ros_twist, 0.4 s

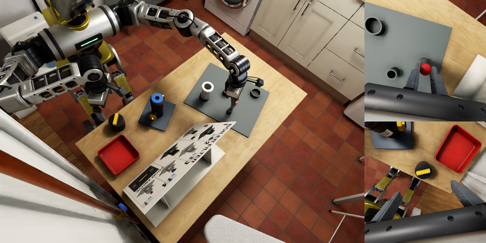R 386 -93 1058, 0 0 -100, 72 -69 0, 108. L 647 370 979, 22 9 -97, 38 -92 0, 22. Base. Camera 855 -196 1819, -29 34 -90, 63 77 9

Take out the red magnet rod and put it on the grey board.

right_twist: {linear: {x: 0.000, y: 0.000, z: 0.000}, angular: {x: 0.00, y: 0.00, z: 0.00}}
right_gripper: {position: 0.108}
left_twist: {linear: {x: 0.001, y: 0.000, z: -0.055}, angular: {x: 0.00, y: 0.00, z: 0.00}}
left_gripper: {position: 0.000}
cmd_vel: {linear: {x: 0.000, y: 0.000}, angular: {z: 0.000}}
